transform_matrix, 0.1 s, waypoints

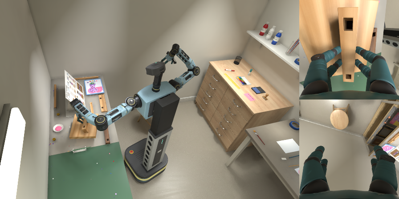R 320 -334 478, 35 0 -94, 0 100 0, 112, tips 19 -66 131, 19 66 131, -19 66 131, -19 -66 131. L 296 544 164, -13 -21 -97, -52 -82 25, 27, tips 19 20 130, 19 -23 132, -19 -23 132, -19 20 131. Base. Camera -835 875 1589, 52 -48 -70, -59 -80 12
right matrix: -0.936 0.000 0.352 0.320 0.000 1.000 0.001 -0.334 -0.352 0.001 -0.936 0.478; gripper: 0.112; thumb: 0.019 -0.066 0.131; index: 0.019 0.066 0.131; middle: -0.019 0.066 0.131; ring: -0.019 -0.066 0.131
left matrix: 0.846 -0.516 -0.135 0.296 -0.534 -0.818 -0.213 0.544 0.000 0.252 -0.968 0.164; gripper: 0.027; thumb: 0.019 0.020 0.130; index: 0.019 -0.023 0.132; middle: -0.019 -0.023 0.132; ring: -0.019 0.020 0.131
base: 0.000 0.000 0.000

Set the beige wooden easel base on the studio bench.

right matrix: -0.938 0.004 0.345 0.321 0.004 1.000 -0.001 -0.334 -0.345 0.000 -0.938 0.478
left matrix: 0.846 -0.516 -0.133 0.298 -0.533 -0.819 -0.213 0.544 0.001 0.251 -0.968 0.167; gripper: 0.012; thumb: 0.019 -0.009 0.116; index: 0.019 0.019 0.106; middle: -0.019 0.020 0.105; ring: -0.019 -0.020 0.106
base: -0.001 0.000 0.003
